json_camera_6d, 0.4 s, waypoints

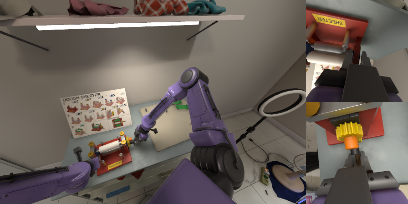R -116 277 706, -44 78 45, -39 -62 68, 24. L -327 328 573, -22 26 94, -92 26 -29, 28. Base. Head -42 42. Camera 718, 0 -74 -67
{"right": {"position": [-0.116, 0.277, 0.706], "rotation": [-0.808, -0.130, -0.575, -0.388, -0.618, 0.684], "gripper": 0.024}, "left": {"position": [-0.327, 0.328, 0.573], "rotation": [0.314, 0.932, -0.180, -0.924, 0.256, -0.285], "gripper": 0.028}, "base": [0.000, 0.000, 0.000], "head": [-0.740, 0.732]}

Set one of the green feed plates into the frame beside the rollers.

{"right": {"position": [-0.083, 0.240, 0.692], "rotation": [-0.808, -0.131, -0.575, -0.387, -0.618, 0.684], "gripper": 0.024}, "left": {"position": [-0.324, 0.326, 0.565], "rotation": [0.312, 0.933, -0.181, -0.924, 0.254, -0.286], "gripper": 0.028}, "base": [0.000, 0.000, -0.001], "head": [-0.739, 0.732]}
